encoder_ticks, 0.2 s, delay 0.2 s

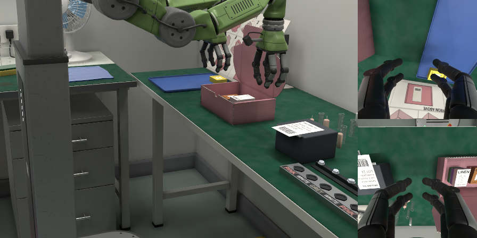R joints 2 -12 63 61 60 -147 -33, 497 -210 912, 0 0 -100, -2 100 0, 21, tips 19 -19 147, 18 18 146, -18 18 147, -18 -18 146. L joints 7 -5 67 34 36 -112 -51, 556 261 851, 7 2 -100, -18 98 1, 62, tips 19 39 147, 18 -39 147, -18 -38 147, -18 39 147. Torso joints 736. Base. Camera -285 -1436 1281, 36 88 -32, 93 -37 2
2068,1912,2766,2746,2729,370,1673,21,19,-19,147,18,18,146,-18,18,147,-18,-18,146,2130,1995,2805,2436,2453,778,1473,62,19,39,147,18,-39,147,-18,-38,147,-18,39,147,736,0,0,2048

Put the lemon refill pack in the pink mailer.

2068,1912,2766,2746,2729,370,1673,21,19,-18,147,18,19,146,-18,19,147,-18,-19,146,2156,2036,2794,2386,2428,826,1714,62,19,40,147,18,-39,147,-18,-39,147,-18,39,147,736,0,0,2048
